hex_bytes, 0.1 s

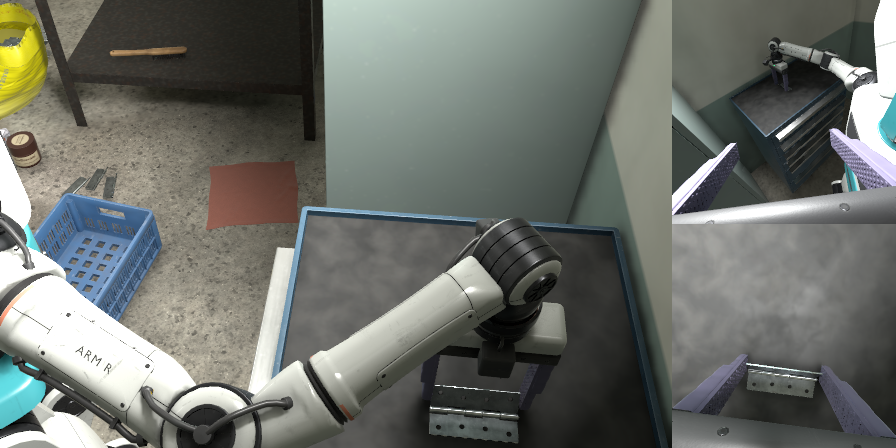R 161 749 430, 1 100 7, 99 0 -12, 101. L -387 361 856, 64 59 -49, -64 6 -76, 128. Camera 780, 0 73 68, 100 0 0

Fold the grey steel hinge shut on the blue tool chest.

7E87FB7F77FE8F07FE55E800800800800800800000
